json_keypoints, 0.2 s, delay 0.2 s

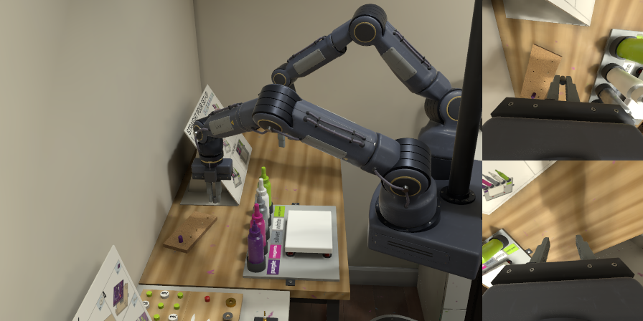R 541 -100 141, -1 0 -100, 0 -100 0, 52. L 594 251 98, 1 0 -100, -91 -42 -1, 11. Base. Camera -229 1335 951, 49 -73 -48, -85 -53 -6
{"right": {"points": [542.0, -99.8, 261.4, 541.4, -63.8, 141.4, 541.3, -135.8, 141.5]}, "left": {"points": [592.8, 250.8, 218.5, 579.5, 244.7, 98.4, 608.0, 257.9, 98.6]}, "base": [0.0, 0.0, 0.000]}

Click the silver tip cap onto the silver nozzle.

{"right": {"points": [542.1, -99.7, 261.3, 541.5, -63.6, 141.3, 541.4, -135.7, 141.3]}, "left": {"points": [508.0, 252.2, 276.2, 499.0, 248.2, 156.2, 517.1, 256.7, 156.2]}}
